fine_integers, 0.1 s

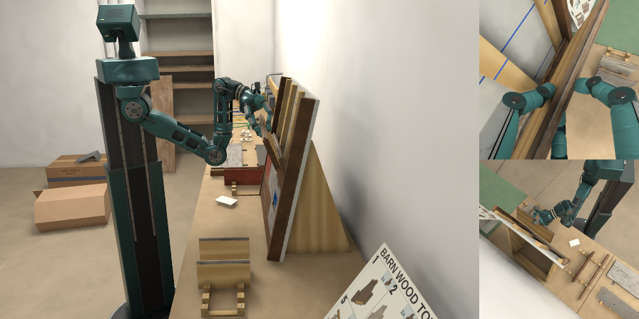R 414 349 1270, 72 -2 -69, -43 -80 -43, 30, tips 0 -13 156, 25 14 153, -25 14 154. Base. Camera 1419 -310 1589, -82 46 -34, 49 87 -2
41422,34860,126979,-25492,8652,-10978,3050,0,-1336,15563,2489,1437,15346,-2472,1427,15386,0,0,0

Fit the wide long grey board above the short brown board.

42048,36223,126858,-25714,8401,-10869,1549,0,2425,12926,1311,750,14897,-1376,729,14988,-3,0,0
